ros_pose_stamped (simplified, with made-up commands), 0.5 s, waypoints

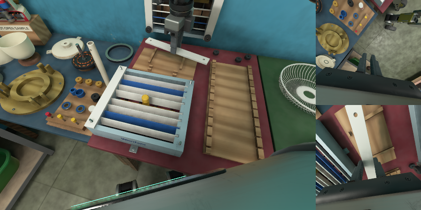R 544 -188 115, 0 0 -100, 72 -69 0, 30. L 340 349 277, 0 0 -100, -100 0 0, 13. Base. Head -13 57. Camera 108 -16 441, 52 -12 -84, -23 -97 0
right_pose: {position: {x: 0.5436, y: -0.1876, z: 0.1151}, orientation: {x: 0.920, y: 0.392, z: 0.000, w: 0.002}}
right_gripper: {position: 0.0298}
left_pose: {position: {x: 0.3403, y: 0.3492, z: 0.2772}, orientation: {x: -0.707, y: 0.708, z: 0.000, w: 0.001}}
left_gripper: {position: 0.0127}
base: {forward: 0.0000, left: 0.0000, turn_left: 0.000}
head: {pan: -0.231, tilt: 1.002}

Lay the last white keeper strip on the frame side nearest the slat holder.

right_pose: {position: {x: 0.4357, y: -0.1714, z: 0.1181}, orientation: {x: 0.994, y: 0.110, z: 0.000, w: 0.002}}
right_gripper: {position: 0.0000}
left_pose: {position: {x: 0.3402, y: 0.3492, z: 0.2772}, orientation: {x: -0.707, y: 0.708, z: 0.000, w: 0.001}}
base: {forward: 0.0000, left: -0.0001, turn_left: 0.000}
